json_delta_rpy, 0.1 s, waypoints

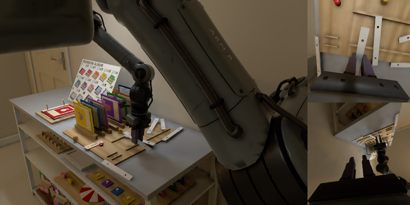R 455 -206 246, 37 78 -50, -91 42 0, 23. L 429 167 60, 1 15 -99, 100 -1 0, 19. Base. Camera -173 -534 555, 67 66 -34, 70 -71 -1

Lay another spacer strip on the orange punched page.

{"right": {"position": {"x": -1.1, "y": 0.3, "z": -0.2}, "rotation": {"roll": 0.3, "pitch": 0.2, "yaw": -0.3}}, "left": {"position": {"x": 0.0, "y": 0.0, "z": 35.0}, "rotation": {"roll": -1.3, "pitch": -1.0, "yaw": 11.5}, "grip": 0.15}, "base": {"forward": 0.0, "left": 0.6, "turn_left": 0.0}}
